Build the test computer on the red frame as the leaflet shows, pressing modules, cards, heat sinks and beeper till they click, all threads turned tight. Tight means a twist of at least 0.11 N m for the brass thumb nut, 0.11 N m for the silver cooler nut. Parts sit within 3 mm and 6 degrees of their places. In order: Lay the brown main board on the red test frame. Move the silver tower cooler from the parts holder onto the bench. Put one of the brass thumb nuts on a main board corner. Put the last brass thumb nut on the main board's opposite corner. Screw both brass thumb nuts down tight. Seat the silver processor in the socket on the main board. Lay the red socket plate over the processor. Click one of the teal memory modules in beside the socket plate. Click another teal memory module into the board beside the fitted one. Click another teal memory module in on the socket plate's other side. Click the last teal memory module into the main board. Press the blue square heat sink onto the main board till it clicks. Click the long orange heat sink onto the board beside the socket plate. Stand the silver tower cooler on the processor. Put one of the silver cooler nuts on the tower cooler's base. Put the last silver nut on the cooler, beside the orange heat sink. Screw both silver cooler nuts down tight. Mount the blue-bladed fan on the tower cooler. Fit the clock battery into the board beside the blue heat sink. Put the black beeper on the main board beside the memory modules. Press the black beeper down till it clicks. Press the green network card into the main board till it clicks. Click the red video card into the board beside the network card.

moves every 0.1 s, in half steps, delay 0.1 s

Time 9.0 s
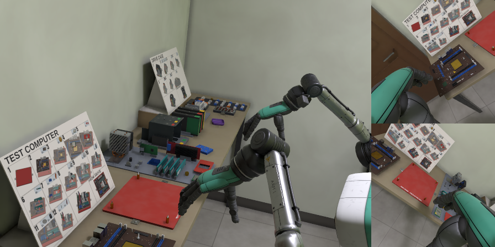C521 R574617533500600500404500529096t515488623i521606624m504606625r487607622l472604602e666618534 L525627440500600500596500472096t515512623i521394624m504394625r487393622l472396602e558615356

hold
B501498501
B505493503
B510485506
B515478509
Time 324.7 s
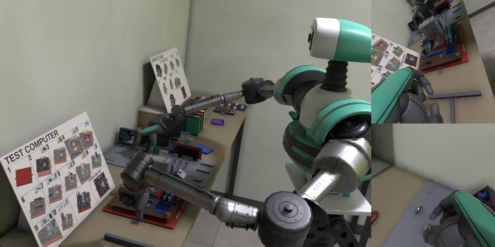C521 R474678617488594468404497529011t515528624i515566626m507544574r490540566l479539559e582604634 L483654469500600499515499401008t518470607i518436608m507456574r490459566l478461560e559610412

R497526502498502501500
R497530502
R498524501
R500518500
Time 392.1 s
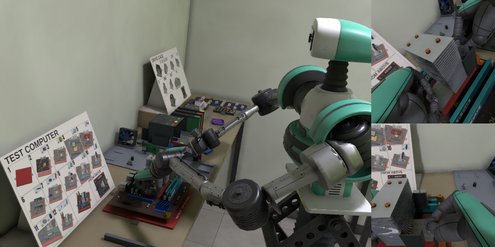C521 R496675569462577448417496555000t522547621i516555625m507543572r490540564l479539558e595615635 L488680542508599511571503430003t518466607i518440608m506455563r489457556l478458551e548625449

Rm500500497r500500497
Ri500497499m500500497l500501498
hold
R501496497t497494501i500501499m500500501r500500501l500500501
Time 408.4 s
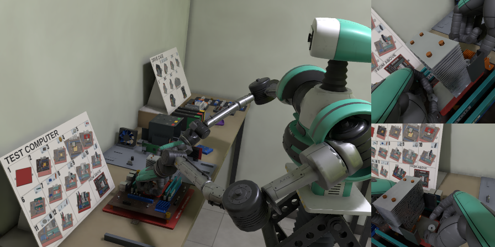C521 R496672568488577437402498517011t515529624i515565626m507544574r490541566l478540559e591605638 L488680541503599513593503463002t517465606i518439608m507457568r490460561l479460555e550628450

L503498501500420500500
L503498501500432500500m500500497r500499497l500500498
L500498500500454500500
L500498500498478501500
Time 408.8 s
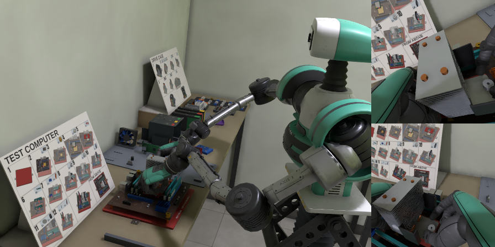C521 R496672568488577437401498517011t515529624i515565626m507544574r490541566l478540559e591605638 L488680541497599514600503505002t517465606i518439608m507457565r490459558l479460553e553632459

Lm500499498r500499498l500499498
hold
hold
R501508504494506502500 Lt502488493i502513493
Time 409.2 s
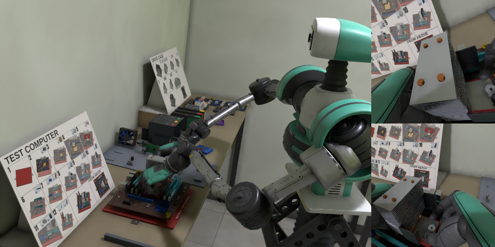C521 R495672568487576437402498518011t515529624i515565626m507544574r490541566l478540559e591605638 L488680541496599513600503506002t517465606i518439608m507456563r490458556l478459551e553632460

R500518507486510505500 Lt500499500i500501500m500501501r500500501l500501501
R501520504488508503500 Lt500501500i500499500
R503518501493504500500 L500498500502504499500t500502500i500498500
R509510489496502501500 L500500500502528499500t500502500i500498500e494492473
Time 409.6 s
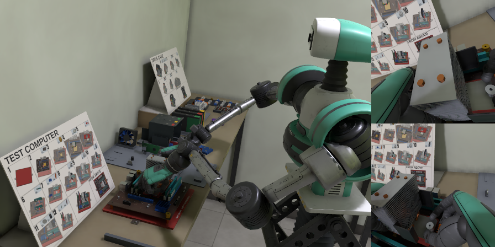C521 R496676568483571432403498523011t515529624i515565626m507544574r490541566l478540559e593608637 L488680542497599513600503502005t517467607i518438609m507457564r490459557l478460552e553632459

R516502482 L499502498503552501500t500503500i500497500
R514500493 L499502498504564499500t500503501
R508500509 L500500500503566498500t500502500m500500502r500501502l501500502
R510500518i500495499 L498498501503566498500i500500499m500500504
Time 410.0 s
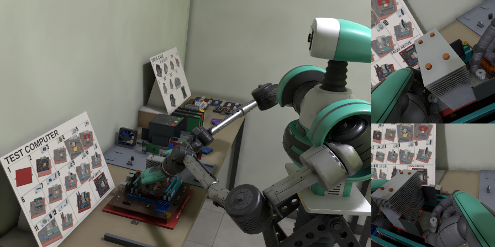C521 R498676568482571432403498523013t515529624i515570626m507544574r490541566l478540559e595610637 L488680541505599514590502457009t517470607i518435609m507457565r491459558l479460553e551629451

R507500522i500493499 L497498502504562499500t501500499m500500506r500501504l501502503e482470481
R485500520 L484498501504538499500m500500506r500500504l500502503
R460500513i501492498 L472498502503514501500t501500500m500500505r500500504
R465500502i500496499 L486500507r499499503l500500502
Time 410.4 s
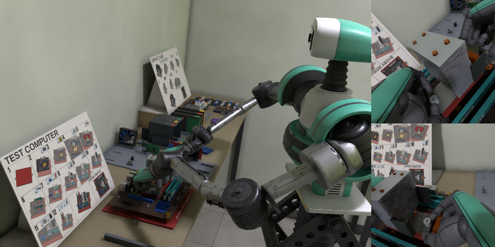C521 R494676570482571432403498523011t516527624i515562625m507544574r490541566l478540559e593608637 L486680542508599514578503437009t518472608i518438607m507457572r491460563l479462557e548624450

R483502490t498502500i500501500 L501500512r500500502
R488502482t499503500i499503501 L508500519t499498498i499497501r500500502
R489500481t500505500 L512502521i499498501l500499501
R513500484 L525500505t501497498
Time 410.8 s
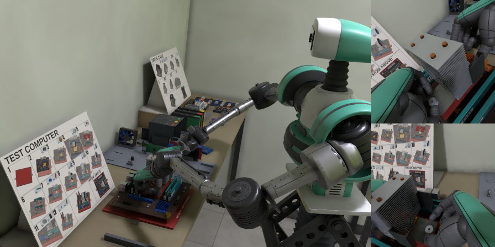C521 R493677567483571432403498523014t514526625i515565626m507544574r490541566l478540559e591610636 L488680544508599515578503437010t517471607i517435608m507457573r490460565l478461558e548625451

R537500490t501507499i500501500 L535500484l500499501
R533498499t500505499 L519500475t501499500
R518498512t500501499 L496500481t501502501m500500501
R511500519t500498500 L487502477i501503499
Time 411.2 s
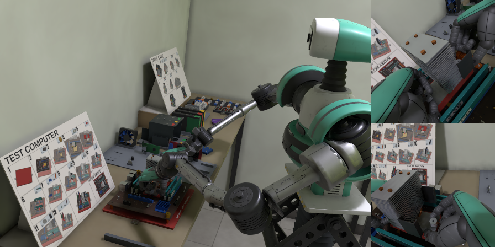C521 R498676568482571432403498523010t515532624i515569626m507544574r490541566l478540559e596610637 L491680542508598515577503437007t517467605i517433609m507457573r490460565l478461559e549626446

R508500519i500495499 L483502475t500505501i500504498
R484500516i500494499 L472502495t500502500
R459500511t498499500i500493499 L466500518t500501500i501506497
R463498503i500496499 L482498527t500499500i500502499l500500501
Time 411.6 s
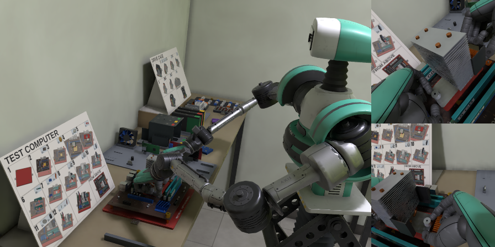C521 R495676570482571432403498523011t517528625i515564625m507544574r490541566l478540559e593608637 L485680540509599515578503437009t518471606i518438607m507457574r490460565l478461559e548625449

R483500490i500501500 L505500521i500498501
R489502481t499504499 L513502523i499494503
R489502481t500505499 L514502520m499499500
R513500484t501507499 L523500501i500499500e501500484
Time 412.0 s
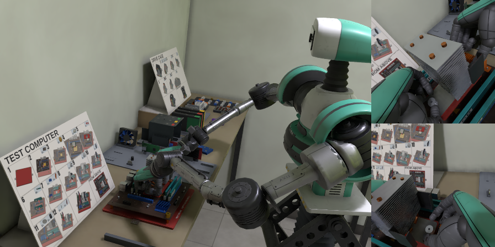C521 R493677567483571432403498523015t514524625i515564625m507544574r490541566l478540559e591610636 L488680544508599515578503437011t517472607i518435608m506457574r490460565l478461560e548626451

R538500489t501506499i500499500 L533500480t501498499
R533498499t501506499i501494499m500500499r500500499 L519500475
R515498511t500499500i500501500m499500500r500500501 L499498481
R511500519i500497499 L488500479t500504501i500503499
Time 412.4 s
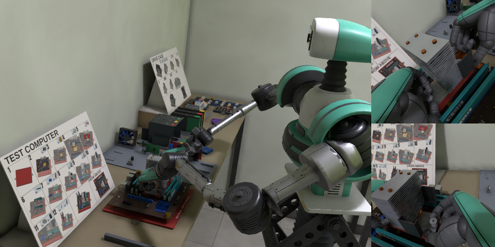C521 R498677568482571432403498523011t515531624i515569626m506544574r490540566l478540559e595610637 L490680541508599515577503437009t518468606i518432609m506456574r490460565l478461560e549626446

R511498519m500500501 L486500476
R486498515i500494499 L489502495i500506498
R460498513i500494499 L493502514i500507498
R463498510t498505499i500496499r500500499 L497500517i500506498
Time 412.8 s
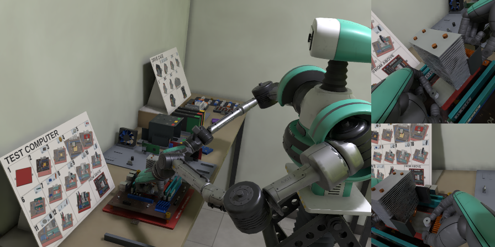C521 R494676571482571432403498523012t516527624i515563625m506544574r490541566l478540559e593608637 L488680541509599515578503437010t518471607i518436608m506456574r490460565l478461560e548625447

Rt498502500i500501500 L498500508
Lt500499500i500503499
R497500502t498505500
Rt498506499 L500500500
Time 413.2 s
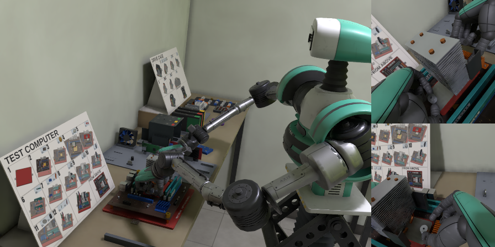C521 R493676571483571431403498523015t517524625i515564625m506544575r490540566l478540559e592607637 L488680541508599515578503437008t518470607i518437607m506456574r490460565l478461560e548625448

Rt497507499 Li500501500
R497502492t497508498
R496502483t497509498
R491502480t498509498
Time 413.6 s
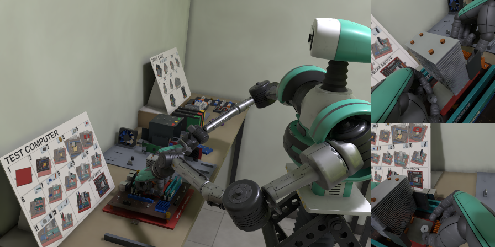C521 R493676570483571432403498523013t513526625i515564625m506544575r490540566l478540559e592608637 L488680542508599515578503437008t518470607i518437608m506456574r490460565l478461560e548625448

R490502478t500509498 Li500500499
R510502479t501510498
R535502484t502512498
R530500499 Li499500500
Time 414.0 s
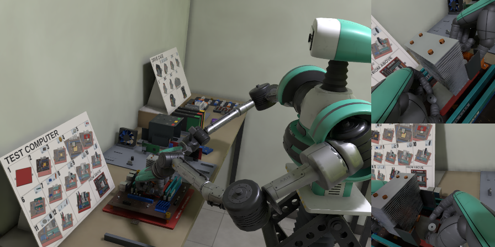C521 R496677566483571432403498523006t514534623i515564625m506544575r490540566l478540559e594611636 L488680541509599515578503437008t518470607i518437607m506456574r490460565l478461560e548625448

R515498514t502499500 Li500499501
R512500521t501494501 Lr500500501
R510500522i500495499
R485500517t500496501i500493499
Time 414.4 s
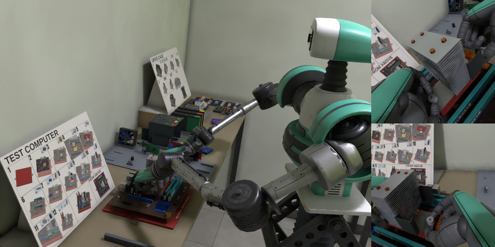C521 R499676569482571432403498523011t516531624i515569626m506544575r490540566l478540559e597609638 L488680541508599515578503437009t518470607i518436608m506456574r490460566l478461560e548625448

R459500511t499497501i501493499
R462500502t497500500e468496493
R483500490i500501500e484502494
R489500481t498504499e490512492
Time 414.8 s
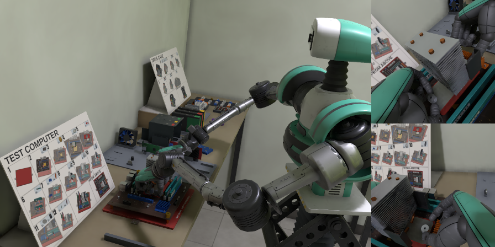C521 R493676570483571432403498523015t514524625i516564625m506544575r490540566l478540559e591608637 L488680542508599515578503437009t518470607i518436608m506456574r490460566l478461560e548625448

R491500477e492516491
R514500478t501507499e512514499
R538500484t501509499
R533500499t501505499i500497499m500499499
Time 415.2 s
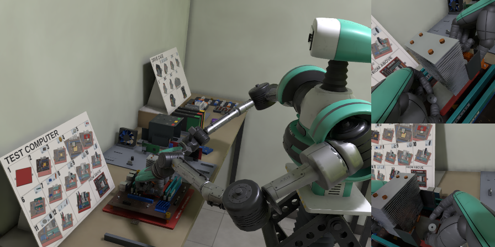C521 R496677566483571432403498523010t514530624i515565625m506544575r490540566l478540559e594610636 L488681541509599515578502437009t518470607i518436608m506456574r490460566l478461560e548625448

R516498516t501500500i499500500m500499500
R510500522t500498501i500497500
R509500523i500495499
R485500520t500499500i501493498
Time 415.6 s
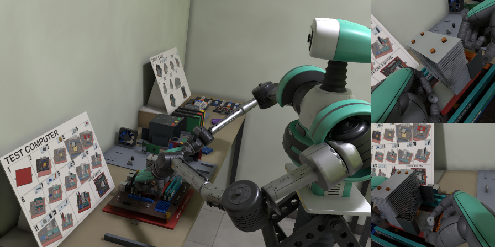C521 R499677569482571432403498523012t515529625i514569626m506543575r490540566l478540559e596608638 L488680541508599515578503437009t518470607i518436608m506456574r490460566l478461560e548625448

R460498513i501492499
R462498502i500496499
R482502488i500500501
R489500481t499504499i500502500
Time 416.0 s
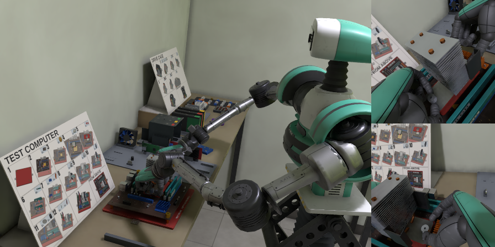C521 R493677569483571432403498523014t514524625i515563625m506543575r490540566l478540559e591608637 L488680542508599515578503437009t518470607i518436608m506456574r490460566l478461560e548625448

R491500480t500506499
R503500491t501508499
R519500504t501509499
R517500508t501509499
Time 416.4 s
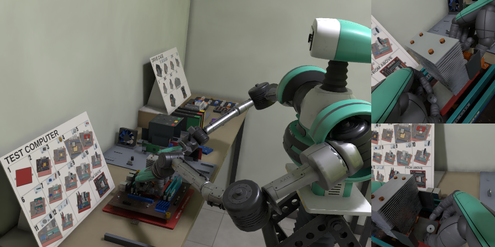C521 R495677568483571432403498523009t515530624i515564625m506543575r490540566l478540559e592609636 L488680541508599515578503437009t518470607i518436608m506456574r490460566l478461560e548625448

R508500504
Rt500501500
Rt500499500
Rt500498500 L501500497
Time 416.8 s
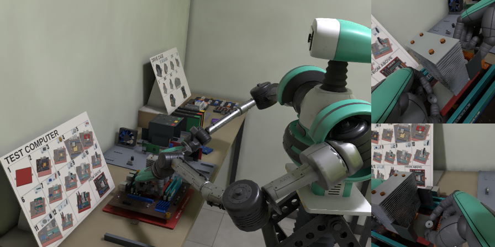C521 R495677568482571432403498523008t515531624i515564625m506543575r490540566l478540559e593609637 L488680541508599515578503437009t518470607i518436608m506456574r490460566l478461560e548625448

Rt500498500 L503500486
Rt500498500 L507498478
L509498489
L512500504
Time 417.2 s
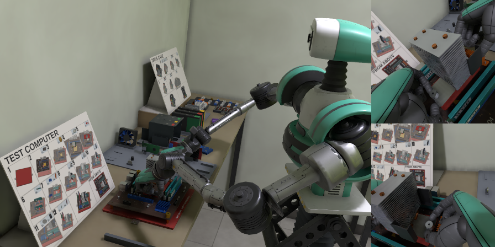C521 R495677568482571432403498523010t515529624i515564625m506543575r490540566l478540559e593609637 L489680539508599515578503437011t518470607i517432609m506456574r490460566l478461560e549625445

L519502514i500505498
L521502517i501506498
L501500526i501508497
L478500527
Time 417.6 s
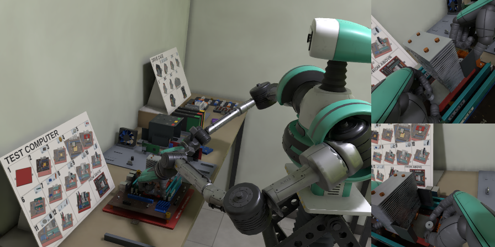C521 R495677568482571432403498523010t515529624i515564625m506543575r490540566l478540559e593609637 L490680542509599515578502437010t517470606i517435608m506456574r490460566l478461560e549626448

L474500515
L481498494i500499501m500500501
L482498484
L480500482
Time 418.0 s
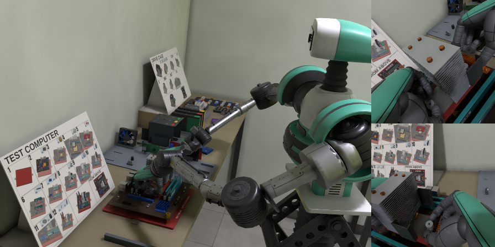C521 R496677568482571432403498523010t515529624i515564625m506543575r490540566l478540559e593609637 L487680543509599515578502437011t520473608i518437608m506457574r490460566l478461560e548625451

L499500474t497497497
L519500468t496496497i499498500
L527502486i500499500e508500473
L519500506t500500501
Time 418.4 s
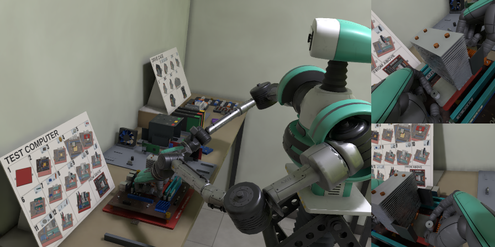C521 R495677568482571432403498523010t515529624i515564625m506543575r490540566l478540559e593609637 L489680539508599515578503438010t517470606i517432609m506456574r490460566l478461560e549625445

L520500515t501501501i501504499
L522500519
L501502526i501507498
L476502529i501508497
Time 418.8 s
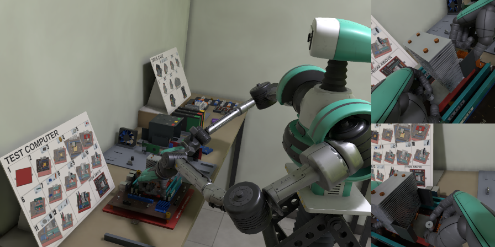C521 R495677568482571432403498523010t515529624i515564625m506543575r490540566l478540559e593609637 L489680543509599515578502437009t517471607i518436608m506456575r490460566l478461560e548625448

L473500514i500503499
L481498494i499499500
L482498484
L481500479t498497498
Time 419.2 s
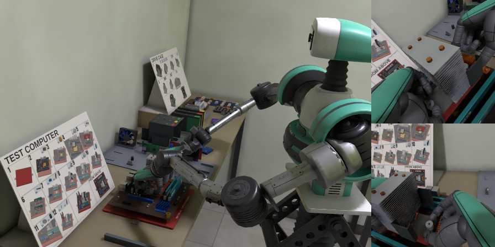C521 R496676568482571432403498523010t515529624i515564625m506543575r490540566l478540559e593609637 L486680543509599515578503437011t521473608i518437607m506457574r490460566l478461560e547625451

L500500471
L519502468t496496497i500498501
L525502488t498498499
L519500506t500500501
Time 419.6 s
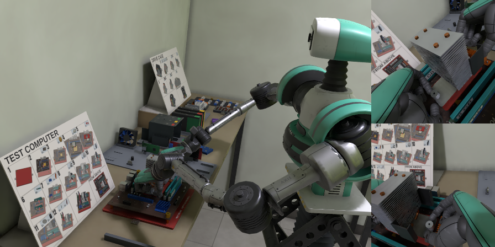C521 R495677568483571432403498523010t515529624i515564625m506543575r490540566l478540559e593609637 L489680539508599515578503438010t517470606i517432609m506456575r490460566l478461560e549625445

L523500516i500503499
L524500520i501505498
L500502524
L475502527i501508497
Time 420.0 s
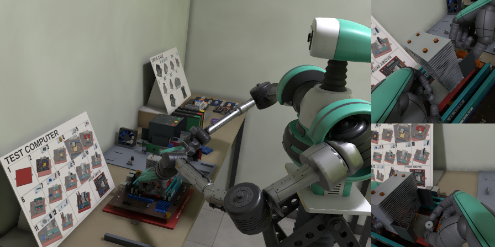C521 R495677568482571432403498523010t515529624i515564625m506543575r490540566l478540559e593609637 L489681543509599515578502437009t517470607i518436607m506456575r490460566l478461560e549626448

L473498514i500503499
L482498495i500500501
L480498485t500498499i500499501
L479498483t499497498
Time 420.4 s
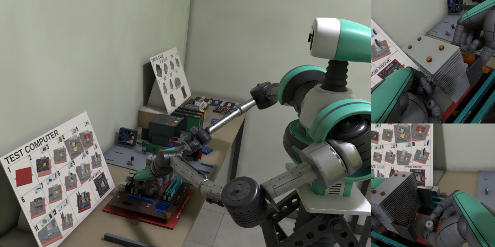C521 R496676568482571432403498523010t515529624i515564625m506543575r490540566l478540559e593609637 L487680543509599515577503437011t521473608i518437608m506457574r490460566l478461560e548625451

L494500485t497497497i499498500
L511502488500492500500
L515502494496462501500t496496497
L511498498493430500500t499499500e511520517
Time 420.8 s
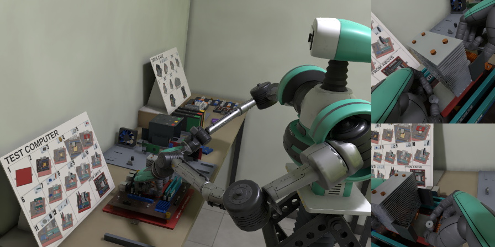C521 R495677568483571432403498523010t515529624i515564625m506543575r490540566l478540559e593609637 L488681541506599514585502447009t517470605i517435608m506456575r490460566l478461560e549627449

L506494501495412503500t500500501e511524538
L504496502497412502500t501501501i500501500
L501498502498440501500
hold
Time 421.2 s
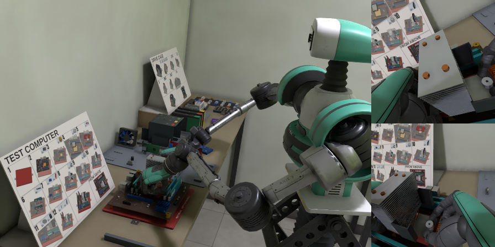C521 R496677569482571432403498523010t515529624i515564625m506543575r490540566l478540559e593609637 L488680542497599514600503502009t517470606i518436608m506456575r490460566l478461560e552631458

hold
L502498499500500500500
hold
Lt500498500i500502500
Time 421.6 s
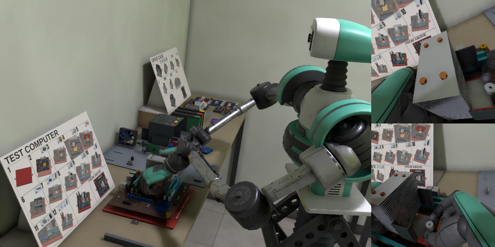C521 R495677568482571432403498523010t515529624i515564625m506543575r490540566l478540559e593609637 L488680541497599513600503502009t517470606i518436608m506456575r490460566l478461560e552631458

L500500500t500495500i501505500
hold
Li500503500
Lt500500499i500504498
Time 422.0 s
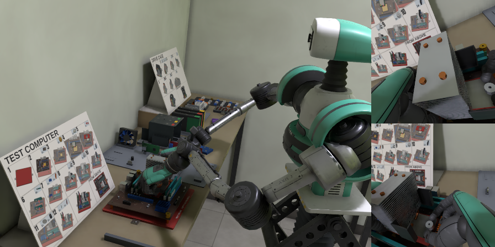C521 R495677568482571432403498523010t515529624i515564625m506543575r490540566l478540559e593609637 L488680541497599513600503502004t517467606i518439608m506457574r490460566l478461560e552631458

Lt501490494i502512493m500500497r500500497l501500498
Lt502482489i504519487
Lt503479487i505521485m500500497r500500497l501500497
L500500500500504500500t503478487i505522485m500500497r500500497
L500500500500530500500m500500497l500500498
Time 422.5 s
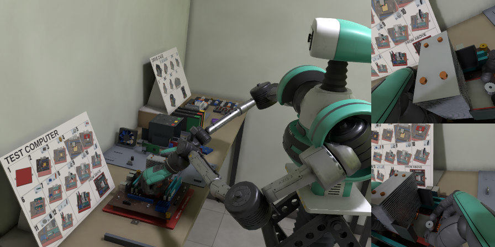C521 R495677568482571432403498523010t515529624i515564625m506543575r490540566l478540559e593609637 L488680541497599513600503501002t517465606i518440608m506456571r490460563l479461557e552631458

L498500501500562500500m500500497r500500497l500500498
L498500501500578500500m500500497r500500497l500500498e485472452
L501502502500580500500
L501502502500570500500i505523484m500500497r499499497l500499498
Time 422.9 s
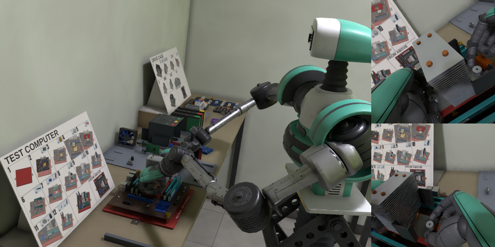C521 R495677568482571432403498523010t515529624i515564625m506543575r490540566l478540559e593609637 L488680541505599512584502446002t517465606i518440608m506456567r491460559l479460554e549626449

L501500502501556502500
L501500502501534502500t504478486m500500497l500499498
hold
Lm500499498r500499499l500499498
